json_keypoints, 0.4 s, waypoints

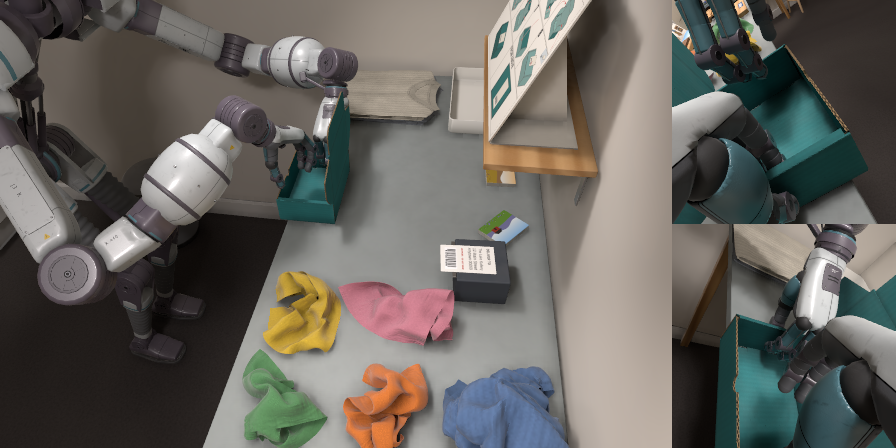R 653 -23 915, 7 -4 -100, 47 88 0, 63, tips 21 16 153, 30 99 154, 6 99 154. L 705 135 842, 0 0 -100, -3 100 0, 3, tips 22 -48 151, 28 -71 153, 5 -72 153. Base. Camera 1023 -957 1728, -19 68 -71, 98 21 -7
{"right": {"points": [644.4, -17.6, 1034.4, 633.7, -59.3, 915.0, 672.9, 13.5, 914.7], "thumb": [21.1, 16.2, 153.2], "index": [29.8, 99.2, 154.2], "middle": [6.0, 99.4, 154.2]}, "left": {"points": [705.1, 135.0, 961.6, 704.2, 147.0, 841.6, 705.0, 123.7, 841.6], "thumb": [21.7, -47.6, 151.4], "index": [28.3, -70.8, 153.1], "middle": [5.3, -71.9, 152.8]}, "base": [0.0, 0.0, 0.000]}

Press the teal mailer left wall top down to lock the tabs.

{"right": {"points": [599.5, 6.6, 1033.2, 588.1, -21.9, 910.2, 646.2, 35.3, 918.9], "thumb": [21.1, 16.9, 153.2], "index": [29.8, 99.1, 154.1], "middle": [6.1, 99.3, 153.8]}, "left": {"points": [708.2, 134.8, 959.7, 707.4, 145.3, 839.7, 708.0, 125.3, 839.6], "thumb": [25.4, -75.8, 139.3], "index": [28.7, -54.5, 146.5], "middle": [6.3, -61.9, 148.8]}}
